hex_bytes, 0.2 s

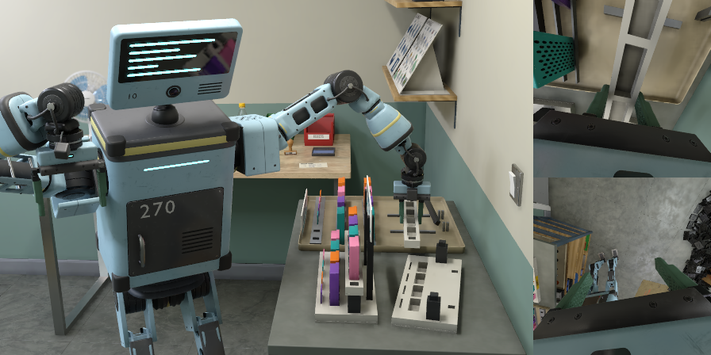R -404 423 1275, -1 100 0, -91 -1 -42, 110. L 432 735 1975, 0 100 2, 98 0 -18, 44. Base. Camera 833, -1 28 96, 100 3 0

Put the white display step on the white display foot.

8008008008008008000005B487B7B37F780D832B14800800800
